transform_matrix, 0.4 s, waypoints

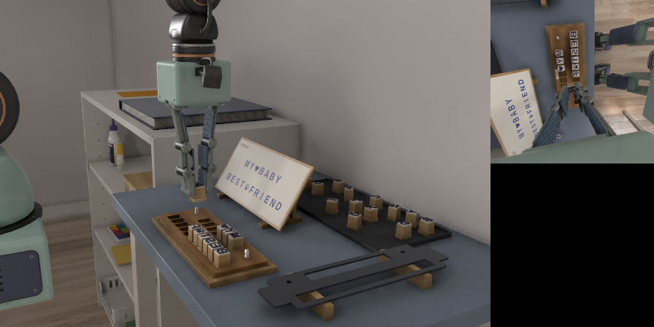R 332 19 103, 0 0 -100, -98 -19 0, 17. Base. Camera 59 -674 333, 44 86 -26, 89 -46 0
matrix: 0.185 -0.983 0.000 0.332 -0.983 -0.185 -0.002 0.019 0.002 0.001 -1.000 0.103; gripper: 0.017
base: 0.000 0.000 0.000

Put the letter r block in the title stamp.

matrix: -0.005 -1.000 0.000 0.320 -1.000 0.005 -0.002 0.018 0.002 0.000 -1.000 0.056; gripper: 0.009
